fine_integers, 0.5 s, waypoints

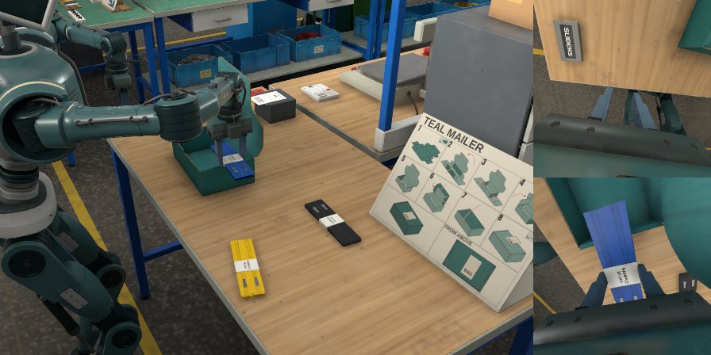R 490 -171 137, -1 -1 -100, 100 -1 -1, 53. L 294 268 143, 1 -1 -100, 1 -100 1, 35. Base. Camera 83 -1348 849, 34 78 -53, 91 -41 -1
49021,-17108,13713,-22286,-22107,266,5302,29361,26753,14293,31337,172,112,3457,0,0,0

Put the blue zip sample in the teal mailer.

47889,1105,12491,-21777,-22572,169,4304,29353,26752,14269,31331,168,116,3457,-11,-2,-1
